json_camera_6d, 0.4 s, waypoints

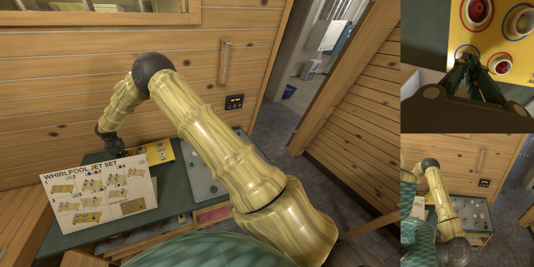R -472 156 813, 0 77 64, 96 -17 21, 6. Base. Head -22 40. Camera 753, 0 -77 -64
{"arm": {"position": [-0.472, 0.156, 0.813], "rotation": [-0.276, -0.619, 0.736, 0.961, -0.174, 0.214], "gripper": 0.006}, "base": [0.000, 0.000, 0.000], "head": [-0.379, 0.698]}

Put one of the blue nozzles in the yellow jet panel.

{"arm": {"position": [-0.472, 0.169, 0.824], "rotation": [-0.276, -0.619, 0.735, 0.961, -0.174, 0.215], "gripper": 0.000}, "base": [0.000, 0.000, 0.000], "head": [-0.376, 0.698]}
